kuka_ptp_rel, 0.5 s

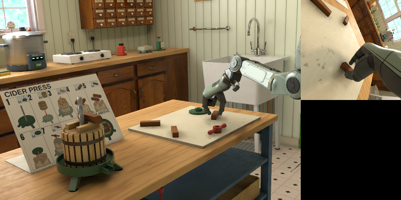R joints 87 7 94 17 -64 -56, 164 -551 46, -21 -25 -94, 78 -63 0, 15, tips 20 32 149, 20 80 150, 8 52 89, -13 48 80. Torso joints 703. Base. Camera 967 839 482, -33 -92 -23, -94 34 -5

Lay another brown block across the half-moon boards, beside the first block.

PTP_REL {A1 0.01, A2 -0.02, A3 -1.91, A4 0.31, A5 1.84, A6 -0.66}
GRIP(0.0)
SET_thumb({thumb_x 0.8, thumb_y 6.1, thumb_z -2.1})
SET_index({index_x 1.1, index_y -8.9, index_z -2.5})
SET_middle({middle_x 0.9, middle_y -0.1, middle_z -3.3})
SET_ring({ring_x 0.0, ring_y 0.0, ring_z -3.6})
